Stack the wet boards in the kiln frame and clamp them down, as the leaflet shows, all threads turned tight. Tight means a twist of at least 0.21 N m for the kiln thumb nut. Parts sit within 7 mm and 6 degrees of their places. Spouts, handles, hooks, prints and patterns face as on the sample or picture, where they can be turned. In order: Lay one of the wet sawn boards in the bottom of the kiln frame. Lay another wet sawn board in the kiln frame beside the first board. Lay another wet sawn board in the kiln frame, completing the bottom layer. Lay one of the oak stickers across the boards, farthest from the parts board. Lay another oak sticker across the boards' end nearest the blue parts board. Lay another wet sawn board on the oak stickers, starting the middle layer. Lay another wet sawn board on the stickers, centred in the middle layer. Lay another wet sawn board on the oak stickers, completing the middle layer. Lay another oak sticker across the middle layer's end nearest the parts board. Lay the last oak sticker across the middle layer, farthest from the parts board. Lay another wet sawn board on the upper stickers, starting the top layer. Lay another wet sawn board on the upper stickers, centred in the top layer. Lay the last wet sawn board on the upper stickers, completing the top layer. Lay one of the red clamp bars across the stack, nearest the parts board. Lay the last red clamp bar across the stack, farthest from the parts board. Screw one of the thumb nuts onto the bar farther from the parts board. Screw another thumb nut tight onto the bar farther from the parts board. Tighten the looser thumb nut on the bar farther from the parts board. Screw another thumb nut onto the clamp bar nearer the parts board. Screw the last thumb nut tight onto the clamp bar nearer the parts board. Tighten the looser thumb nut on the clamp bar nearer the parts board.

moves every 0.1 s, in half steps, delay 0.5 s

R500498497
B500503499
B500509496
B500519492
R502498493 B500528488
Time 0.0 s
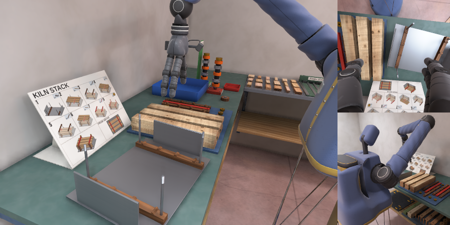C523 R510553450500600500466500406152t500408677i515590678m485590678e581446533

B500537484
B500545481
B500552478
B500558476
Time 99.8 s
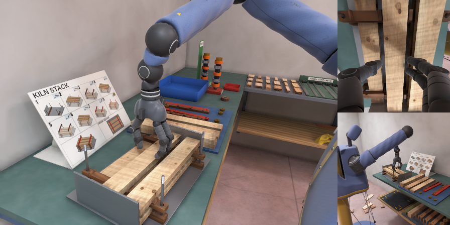C523 R489596415501600499581499442062t500458676i515543678m485542678e565466481

R520484557502536499500e541504533
R516484552502536499500
R515484548503536500500
R515482548503536500500
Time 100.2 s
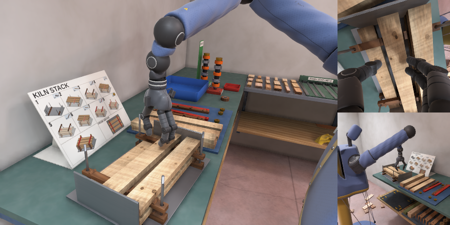C523 R494593430501600499563499422062t500457676i515542678m485542678e575465491

R518482548502536499500
R516484549500536500500
R517486551500536500500e536504524
R517488551502536499500
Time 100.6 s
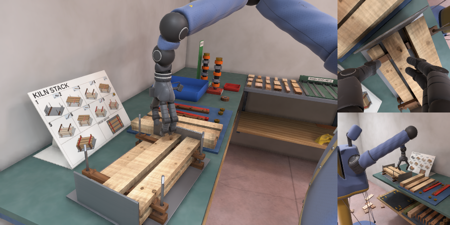C523 R497590442500600499540499408064t500456676i515543678m485543678e584466498

R517488554502536499500
R520492557502536499500
R521494558503536500500
R520494557501536502500e538510523
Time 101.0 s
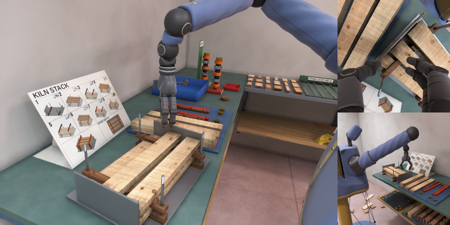C523 R501587453500600499514499401064t500456676i515543678m485543678e593467504

R517494554500534500500
R515494545502528499500
R512496532502520499500
R508496519501512502500
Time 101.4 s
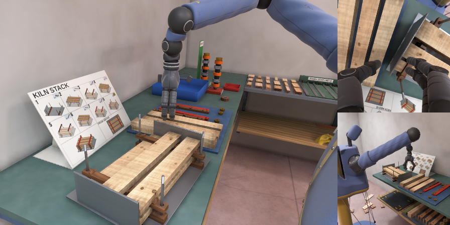C523 R505585466500600500486500401064t500456676i515543678m485543678e601469509

R505496509501506502500
hold
hold
hold
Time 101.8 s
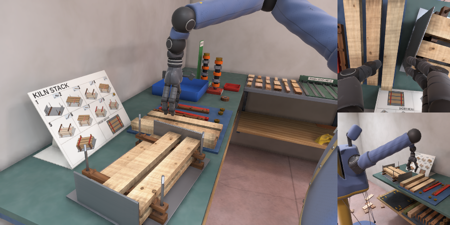C523 R508585476500600499466499406064t500456676i515543678m485543678e607470512

hold
hold
hold
hold
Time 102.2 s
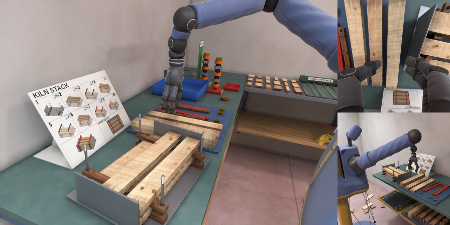C523 R508584478500600500463499407064t500456676i515543678m485543678e609470513

R500506497
R500518497
R502544496
R502568496e481538511
R500584497e478544511
R499582496
R502566496
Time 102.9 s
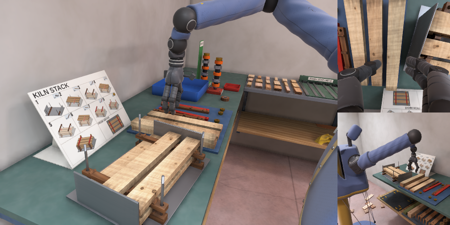C523 R508586478500600500463500407064t500456676i515543678m485543678e608472514

R502542496
R502520496
R502508496t500504500i500496500m500496500
R499504496502500499500t500505500i500495500m500495500
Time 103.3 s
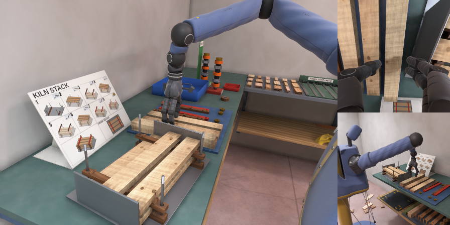C523 R508603478500600500463500407064t500456676i515543678m485543678e604480516

R499502496i500495500m500495500
Rt500505500i500495500m500495500
Rt500501500i500499500m500499500
Rt500509499i500494499m500493499
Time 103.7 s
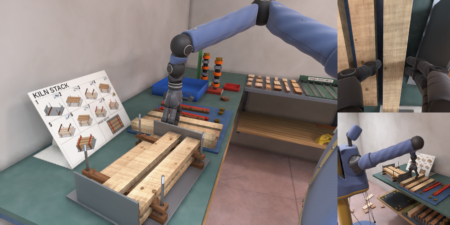C523 R509610478499600499463499407063t500456676i515542678m485542678e603485518

Rt500517496i500488497m500487497
Rt500524493i500483495m500482495
R500494497i500484496
R500486497t500524493i500482496m500481495
R500470497
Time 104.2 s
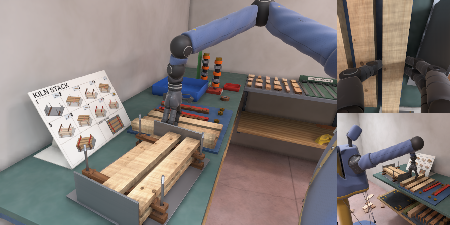C523 R509610478500600499463499407055t500460677i515538678m485537678e603485517

R499454496e508476493
R498434494500498500500e509464489
R497424490500494500500e510460487
R493420485502486499500
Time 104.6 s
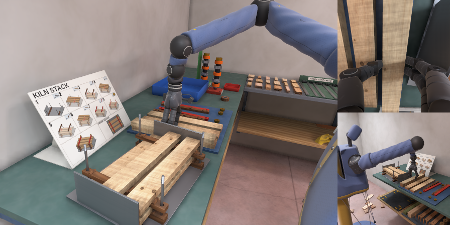C523 R509610478500600499463499407052t500462676i515536678m485536678e603484517

R490422477502478499500
R485424468500472500500
R483428462500466500500e489458472
R481436456500464500500e480458467
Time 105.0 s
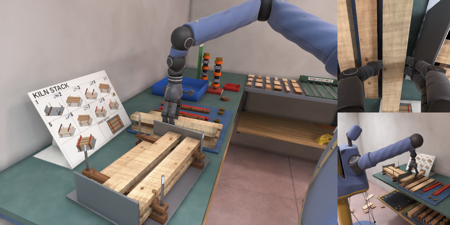C523 R508598477500600499465499406052t500462676i515536678m485536678e605477515

R474444448500464500500e473462465
R469460440500464500500e460474466
R463476429499462498500e449482462
R458488423499462498500e441488459
